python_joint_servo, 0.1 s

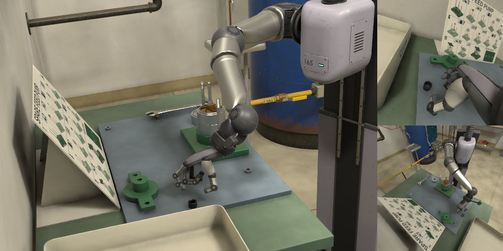R joints 93 -4 61 60 60 70 -35, 640 78 36, 39 25 -88, 54 -84 0, 28, tips 13 11 90, 13 68 91, 5 36 62, -8 34 55. Torso joints 779. Base. Camera 1228 890 658, -53 -74 -41, -79 61 -8
arm.servo_j([1.628, -0.076, 1.064, 1.048, 1.052, 1.230, -0.607])
arm.gripper.move(0.028)
arm.move_thumb(0.013, 0.011, 0.090)
arm.move_index(0.013, 0.068, 0.091)
arm.move_middle(0.005, 0.036, 0.062)
arm.move_ring(-0.008, 0.034, 0.055)
torso.move(0.779)
base.move(0.000, 0.000, 0.000)

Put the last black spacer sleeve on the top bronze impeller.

arm.servo_j([1.565, -0.145, 1.057, 0.889, 1.055, 1.187, -0.665])
arm.gripper.move(0.021)
arm.move_thumb(0.014, 0.016, 0.090)
arm.move_index(0.013, 0.063, 0.091)
arm.move_middle(0.005, 0.037, 0.062)
